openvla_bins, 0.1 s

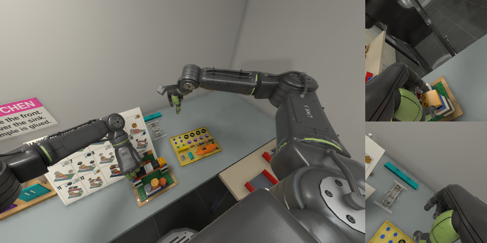R -38 -65 642, 0 71 70, -51 -61 61, 28, tips 15 17 124, 15 76 125, 6 44 74, -10 40 66, -21 39 59. L -209 214 552, 0 71 70, -52 -60 61, 15, tips 14 -24 124, 15 -64 125, 6 -45 63, -10 -42 56, -22 -42 51. Base. Camera 1437, 0 -71 -70

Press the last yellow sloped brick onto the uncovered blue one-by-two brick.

128 128 128 128 128 128 74 128 128 128 128 128 128 128 128 128 128 128 128 128 128 128 129 129 130 128 127 127 1 128 128 128 128 128 128 128 128 128 128 128 128 128 128 128 128 128 128
